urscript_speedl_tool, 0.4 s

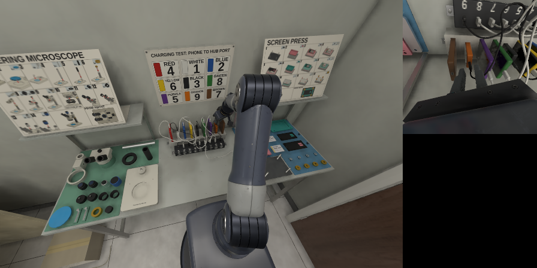R 109 595 650, -22 91 34, -84 0 -54, 23. Base. Head -12 48. Camera 762, 0 74 67, 100 0 0

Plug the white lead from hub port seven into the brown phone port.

speedl(in_tool([0.054, 0.016, -0.082, 0.11, 0.38, -0.29]), a=5)
rq_move(202)
set_base([0.000, 0.000, 0.000])
set_head([0.00, 0.00])
